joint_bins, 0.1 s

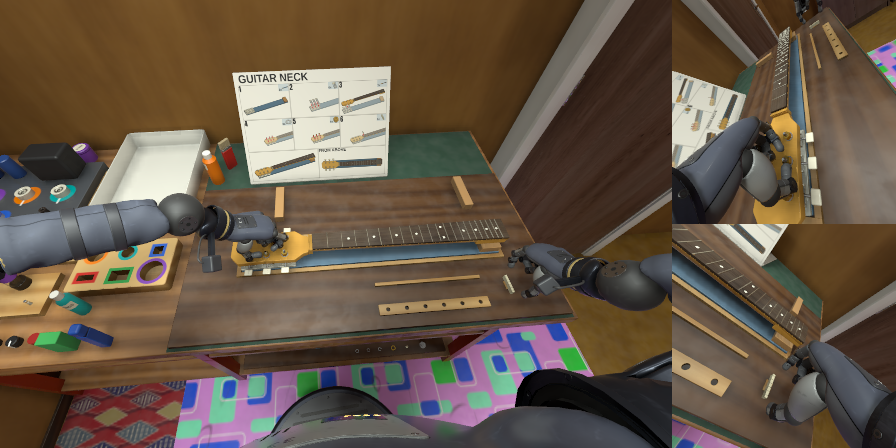R joints -22 111 -42 123 155 27 -47, 334 -457 906, 0 0 -100, 100 -9 0, 36, tips 15 11 125, 15 82 126, 6 43 74, -10 40 66, -22 39 60. L joints 77 45 -107 102 87 -30 -18, 480 93 913, 1 -2 -100, -31 95 -2, 10, tips 18 -29 106, 18 -64 108, 7 -44 73, -10 -40 64, -22 -40 58. Torso joints 790. Base. Head -9 54. Camera 123 -12 1493, 58 -9 -81, -16 -99 0

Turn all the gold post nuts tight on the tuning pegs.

128 128 129 128 128 128 128 97 128 128 128 128 128 128 128 128 128 128 128 128 128 128 128 125 126 135 120 153 115 88 26 128 128 128 128 128 128 128 128 128 128 128 128 128 128 128 128 128 128 128 128 128
